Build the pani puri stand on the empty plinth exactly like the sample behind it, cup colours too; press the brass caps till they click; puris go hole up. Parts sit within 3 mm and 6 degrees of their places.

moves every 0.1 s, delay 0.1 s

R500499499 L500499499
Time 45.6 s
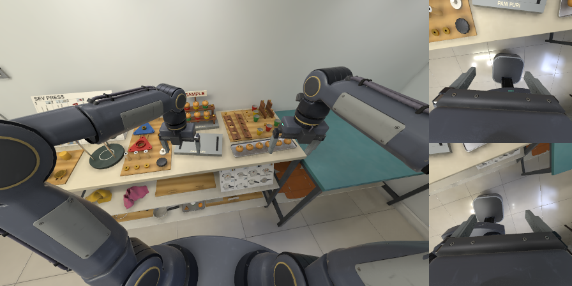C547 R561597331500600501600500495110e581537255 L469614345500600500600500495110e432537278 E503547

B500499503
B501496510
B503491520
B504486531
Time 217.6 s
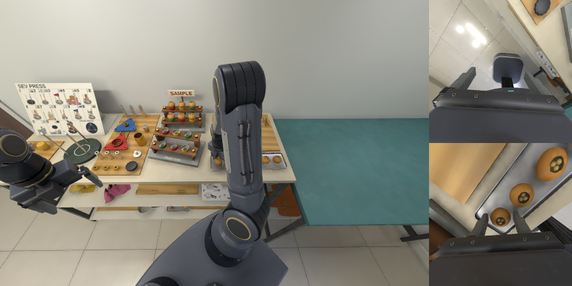C550 R506669359500600500574500433055e512542321 L398613292500600500575500566110e419536218 E459550

hold
R500499500500500500497
hold
R500499499500500500497
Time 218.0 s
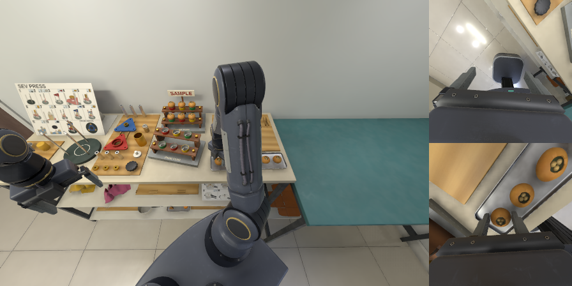C550 R505669359500600500574500433048e512542322 L398613292500600500575500566110e419536218 E459550

hold
R501499499500500500497
hold
hold
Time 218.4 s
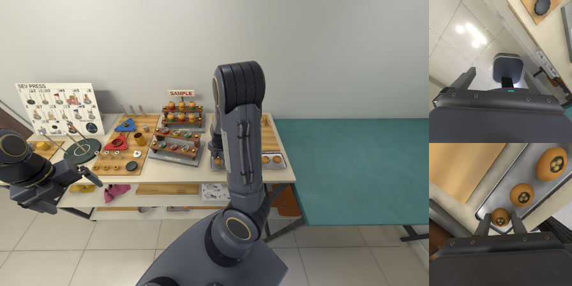C550 R506669359500600500574500433044e512542322 L398613292500600500575500566110e419536218 E459550

hold
hold
R497485500
R493470501
R482461503500498500500
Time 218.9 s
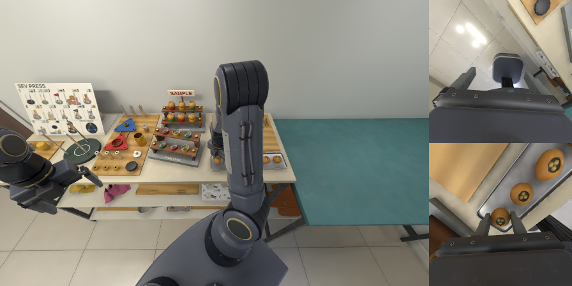C550 R505664360500600500574500433043e513541320 L398613292500600500575500566110e419536218 E459550

R470460506500495500500
R459466509500494500500
R453476510500494499500
R449481511500493500500
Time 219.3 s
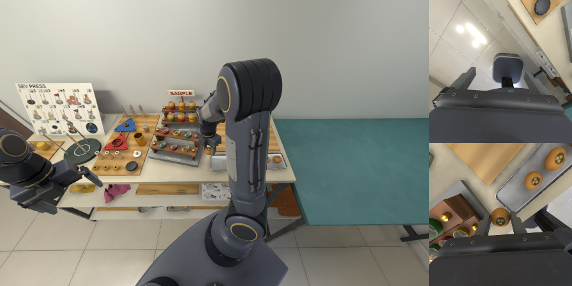C550 R490649363500600500579500438044e514536311 L398613292500600500575500566110e418536218 E459550

R448483511500493500500
R449483510500493500500
R448483510500493501500
R450484511500493501500
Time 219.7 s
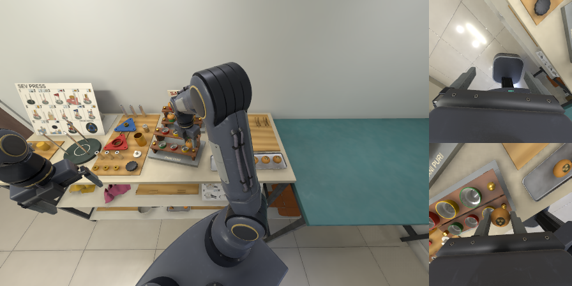C550 R467641368501600500585499447044e503539312 L398613292500600500575500566110e419536218 E459550

R450485511500493500500
R448486512501493500500
R448489511501493501500
R455503510500493501500
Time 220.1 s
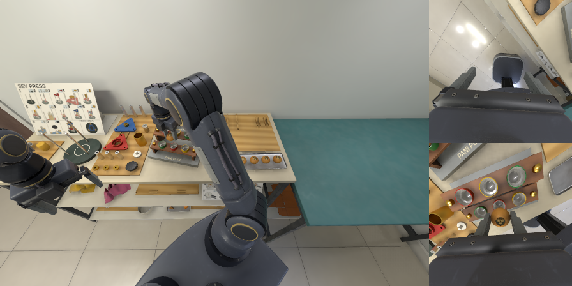C550 R444635373501600500590500456044e490545315 L398613292500600500575500566110e419536218 E459550

R464516508500494500500
R478522505e477521508
R492520502e487512504
R499511500e495505502
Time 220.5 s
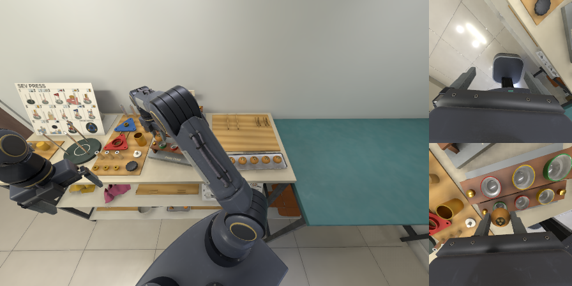C550 R431642376501600500593499462044e478555319 L398613291500600500575500566110e419536218 E459550

R501503499500500501500e499502501
hold
hold
hold
hold
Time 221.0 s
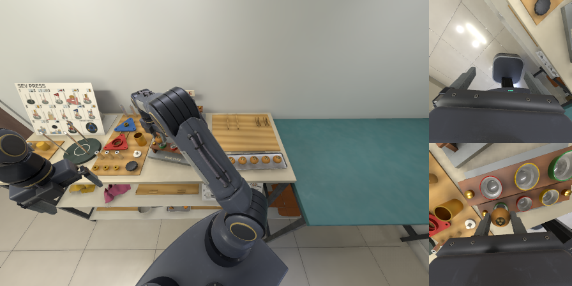C550 R431644376500600500593500462044e477556320 L398613292500600500575500566110e419536218 E459550

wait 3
R501508500
R502515500
R502516499
R501512499500500500507
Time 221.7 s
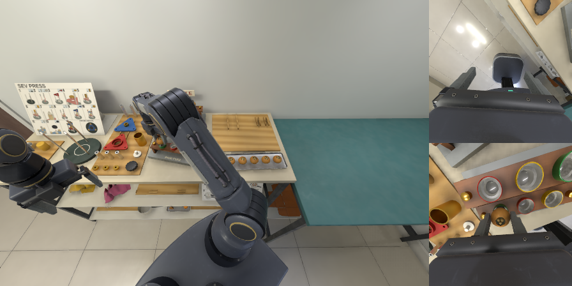C550 R431648376500600500593500462044e476557320 L398613292500600500575500566110e419536218 E459550

R501506499
R501502499
hold
hold
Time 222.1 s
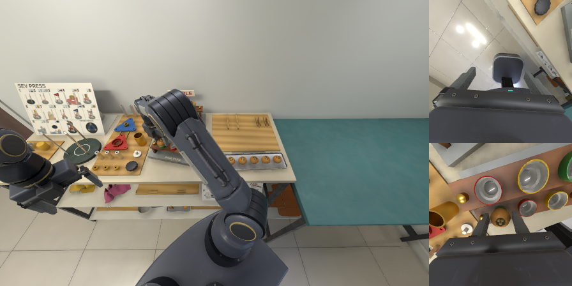C550 R431651376500600500593500462051e476558321 L398613292500600500575500566110e419536218 E459550

hold
R501485500
R503472499
R514466497
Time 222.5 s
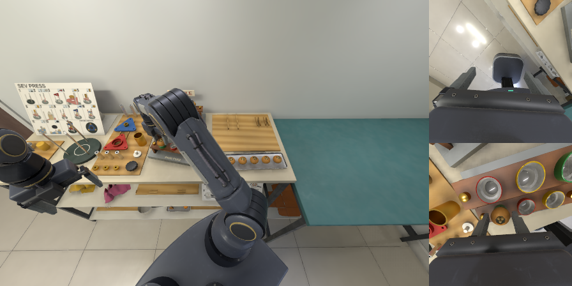C550 R432645376500600500593500462051e477556320 L398613292500600500575500566110e419536218 E459550

R527467495501501500500
R539480492500502500500
R547495491500503500503
R550504491500503500500
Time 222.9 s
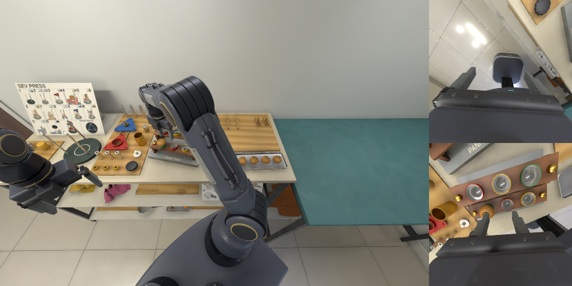C550 R444636374500600500592500461051e486548316 L398613292500600500575500566110e419536218 E459550

R551507490500503500500
R551508490500503500500
R551508490500503500500
R550508490
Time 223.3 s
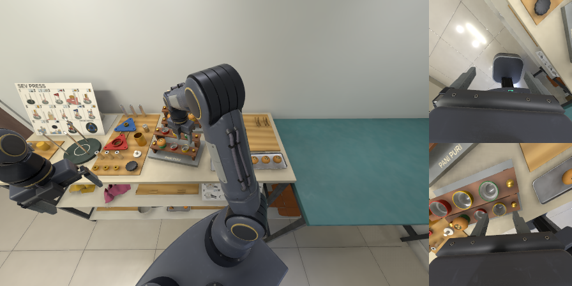C550 R466640370499600501590501456054e500540313 L398613292500600500575500566110e419536218 E459550

R550509490500503499500
R550509490
R550508490499503500500
R550508491499503500500
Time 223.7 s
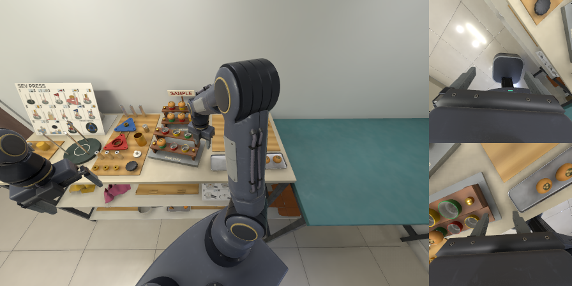C550 R488644366500600500588500453054e513537311 L398613292500600500575500566110e419536218 E459550

R551509491500503500503
R548511490500503500500
R547514490500503499500
R540520492500502499500
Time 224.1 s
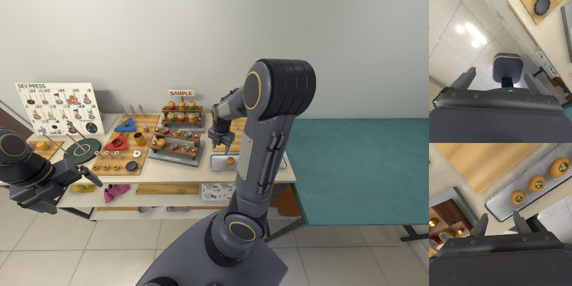C550 R509649362499600500586501449057e526535309 L398613292500600500575500566110e418536218 E459550

R532524493500502500500
R519523496
R508518498
R502510499
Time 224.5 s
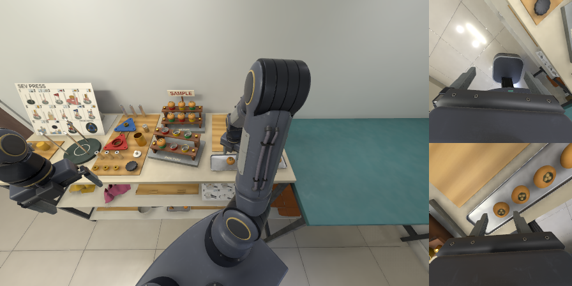C550 R521659360499600500585501447057e527537313 L398613292500600500575500566110e418536218 E459550

hold
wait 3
R500499499
R499499499
hold
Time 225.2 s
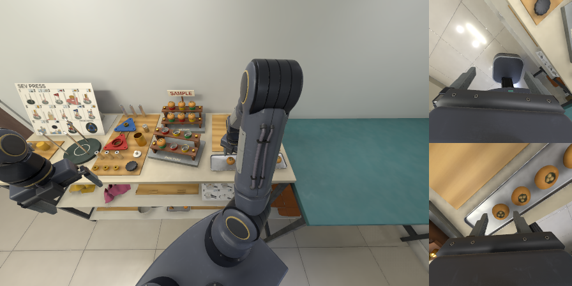C550 R521660360500600500585500447057e525538315 L398613292500600500575500566110e419536218 E459550

hold
hold
R500509498
R500518498500500499500
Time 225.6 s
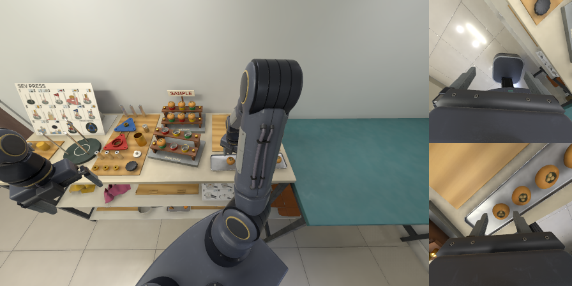C550 R521661360499600500585501447057e525538315 L398613292500600500575500566110e419536218 E459550

R501518498
R501514499
R501508499
hold
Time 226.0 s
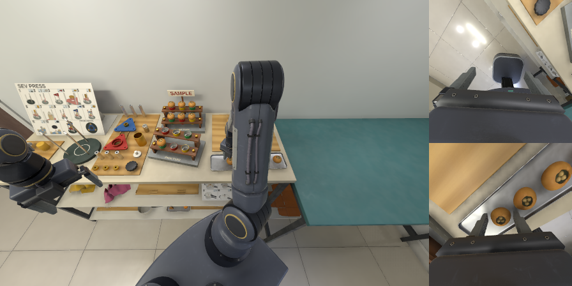C550 R521668360501600500585499447057e521541322 L398613292500600500575500566110e419536218 E459550

hold
R500499499501500500497
R500499499501500500496
R500499499500500500500
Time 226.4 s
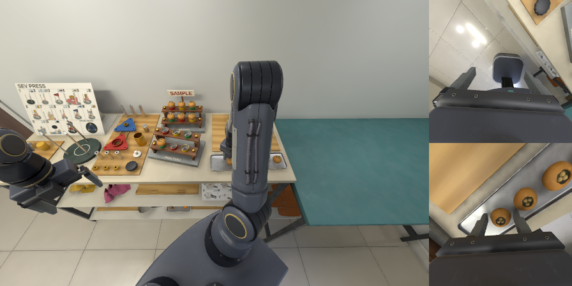C550 R521669360501600501585500447057e521541322 L398613292500600500575500566110e419536218 E459550

hold
R500499499500500500497
hold
R501499499500500500497
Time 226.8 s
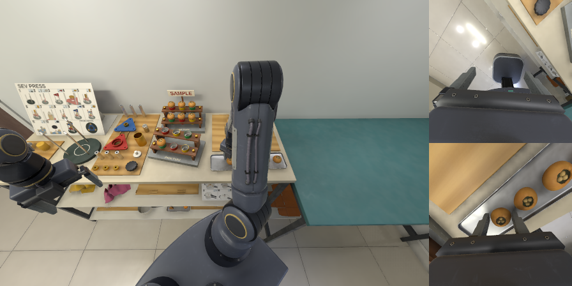C550 R521668360501600500585500447049e520541322 L398613292500600500575500566110e419536218 E459550

hold
R500500499500500500497
hold
hold
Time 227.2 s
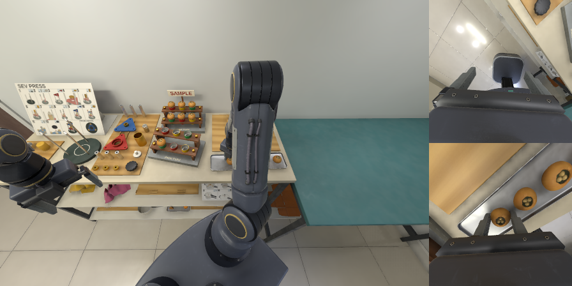C550 R521668360501600500585500447044e521541322 L398613292500600500575500566110e419536218 E459550

hold
R497485499
R492471500
R481463502500501500500
R469462505500503500500
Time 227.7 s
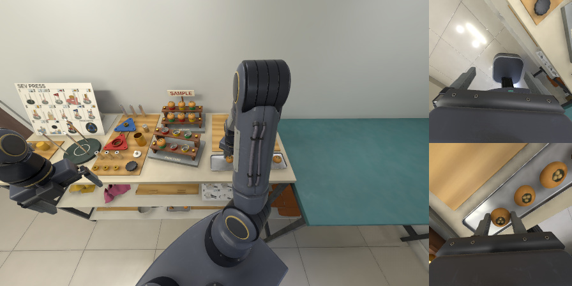C550 R519662360501600500585500447044e522538317 L398613292500600500575500566110e419536218 E459550

R459468507500503500500
R454477508500503500500
R449481508500503500500e473500498
R448483508500504500500e469502499
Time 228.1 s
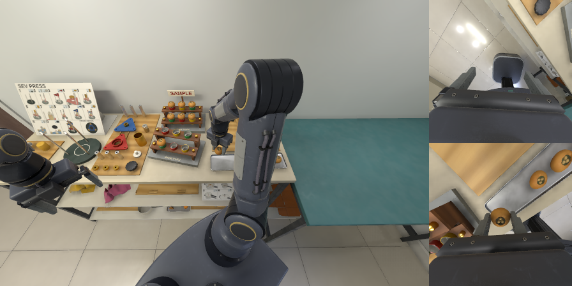C550 R503649363501600500583500444044e521536310 L398613292500600500575500566110e418536218 E459550

R449484508500504500500e469504500
R450484508500503501500e471505500
R450484508501503501500
R450484508501503500500
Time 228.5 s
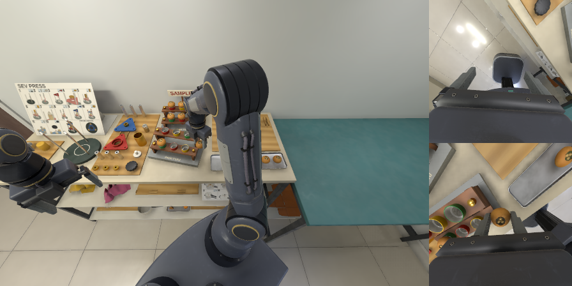C550 R480641367501600500579499439044e507537310 L398613292500600500575500566110e419536218 E459550

R448485508500503500500
R449489508500503501500
R456502507500503501500
R463514506500503501500
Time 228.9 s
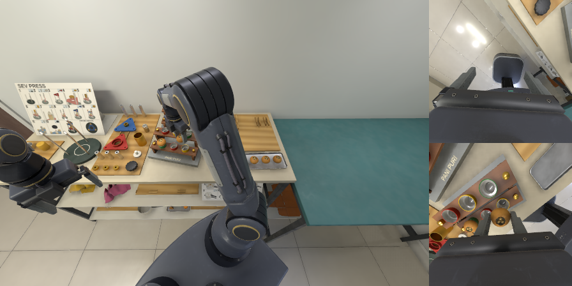C550 R457635371501600500576500435044e493542311 L398613292500600500575500566110e419536218 E459550

R477520504
R491519502
R500510500
R501503499
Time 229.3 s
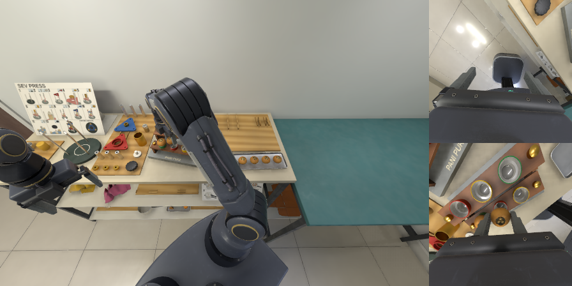C550 R446643373500600500575500433044e484548314 L398613292500600500575500566110e419536218 E459550

hold
hold
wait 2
R502499499
hold
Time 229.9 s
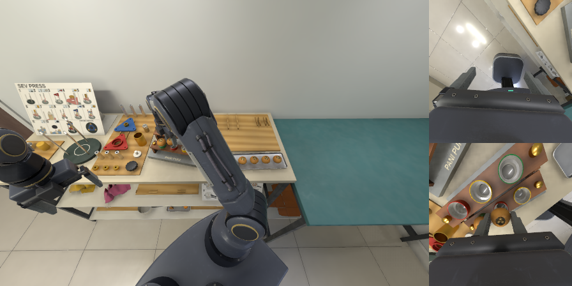C550 R446644373500600500575500433044e484548314 L398613292500600500575500566110e419536218 E459550

hold
hold
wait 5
R502507500
R503514501500501499500
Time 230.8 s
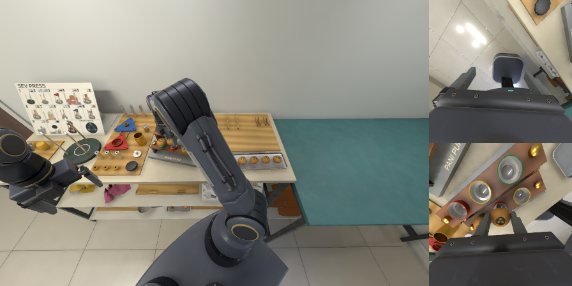C550 R446644373500600500575500434044e484548314 L398613292500600500575500566110e419536218 E459550

R502515500
R501512499500500500507
R501507499
hold
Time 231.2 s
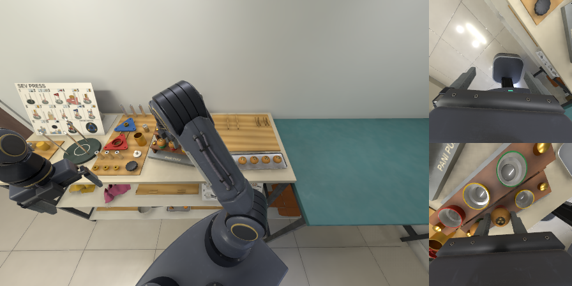C550 R447650373501600500574499433044e482550316 L398613292500600500575500566110e419536218 E459550

hold
hold
hold
R501484500
R504470499
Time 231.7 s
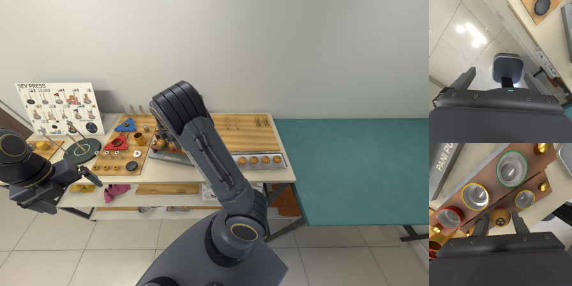C550 R447651373501600500574499433051e482551316 L398613292500600500575500566110e419536218 E459550

R519467496500499500500
R535472494500498500500
R547486493500497500500
R552500492500497500500
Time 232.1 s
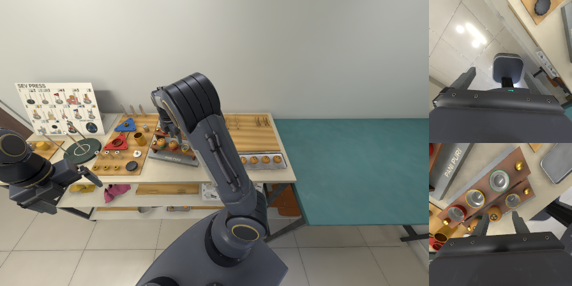C550 R455638372501600500575500434051e491543312 L398613292500600500575500566110e419536218 E459550

R555507492500497500500
R554509492500497500503
R554509492500497500500
R554509492500497499500
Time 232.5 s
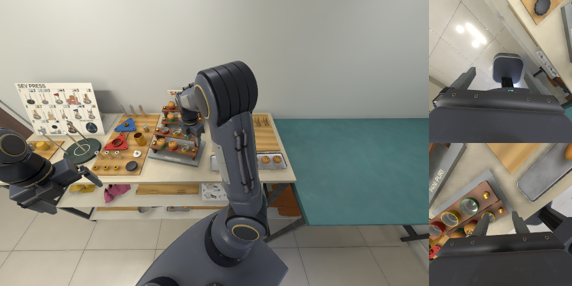C550 R478640369500600500578500438051e507537310 L398613292500600500575500566110e419536218 E459550

R553509492500497499500
R555509492500498500500
R554509492500498500500
R554510492500497500500
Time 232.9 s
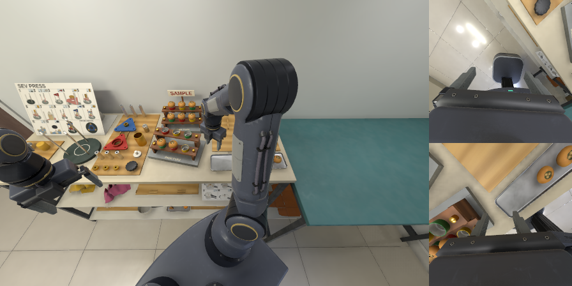C550 R504645365500600500581500441054e525535308 L398613292500600500575500566110e419536218 E459550

R555511492500497499500
R553512492500497499503
R546517492500497500500
R540522493500498500500
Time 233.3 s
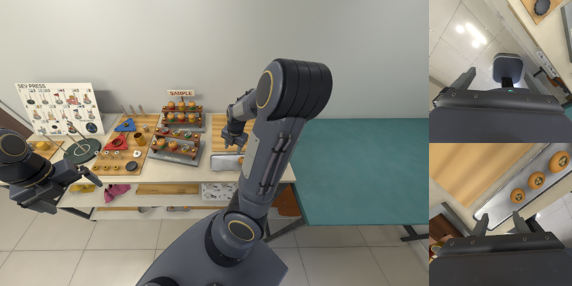C550 R524649363500600500583500445054e532535308 L398613292500600500575500566110e418536218 E459550

R526522496
R512518498500499499503
R504510498
hold
